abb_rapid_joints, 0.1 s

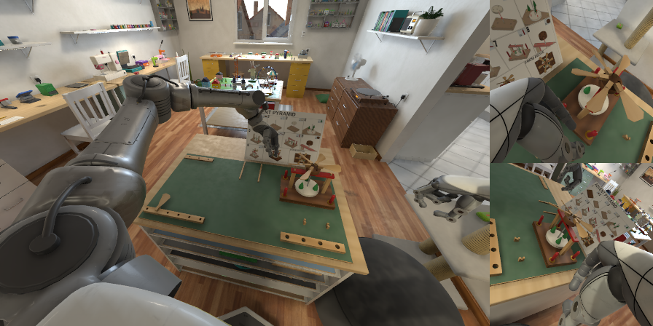R joints 75 84 -76 115 108 -44 -17, 603 -302 241, 0 0 -100, 52 85 0, 6, tips 17 35 123, 18 67 124, 7 47 80, -11 44 71. L joints 84 60 -85 83 130 -57 26, 673 189 218, -57 -47 -67, -82 35 46, 10, tips 16 -32 134, 16 -69 136, 7 -47 80, -11 -43 71. Torso joints 721. Base. Camera 131 39 648, 66 35 -66, 47 -88 0
T_ROB_R: MoveAbsJ [75.3,84.5,-75.7,115.2,107.5,-44.5,-17.5], vmax, fine, tool0;
T_ROB_R: g_MoveTo 6.4;
T_ROB_R: Set_thumb [17.0,34.7,122.7];
T_ROB_R: Set_index [18.2,67.3,123.9];
T_ROB_R: Set_middle [7.0,47.2,80.2];
T_ROB_R: Set_ring [-10.7,43.6,71.3];
T_ROB_L: MoveAbsJ [83.8,59.7,-85.2,82.8,129.6,-57.2,26.0], vmax, fine, tool0;
T_ROB_L: g_MoveTo 9.6;
T_ROB_L: Set_thumb [15.5,-32.2,134.2];
T_ROB_L: Set_index [16.4,-69.0,135.6];
T_ROB_L: Set_middle [6.9,-47.0,80.1];
T_ROB_L: Set_ring [-10.8,-43.2,71.0];
Set_torso [721.4];
Set_base [0.0,0.0,0.0];

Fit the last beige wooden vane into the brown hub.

T_ROB_R: MoveAbsJ [75.4,84.5,-75.7,115.2,107.5,-44.5,-17.4], vmax, fine, tool0;
T_ROB_R: g_MoveTo 6.0;
T_ROB_R: Set_thumb [17.3,35.4,122.7];
T_ROB_R: Set_index [18.3,66.4,123.8];
T_ROB_R: Set_middle [6.9,47.4,80.5];
T_ROB_R: Set_ring [-10.7,43.6,71.4];
T_ROB_L: MoveAbsJ [85.7,64.2,-90.3,86.3,128.8,-61.9,37.1], vmax, fine, tool0;
T_ROB_L: g_MoveTo 9.4;
T_ROB_L: Set_thumb [15.1,-31.8,134.3];
T_ROB_L: Set_index [16.2,-68.8,135.5];
T_ROB_L: Set_middle [6.8,-46.6,79.8];
T_ROB_L: Set_ring [-10.8,-43.1,70.3];
Set_base [0.0,0.1,0.0];
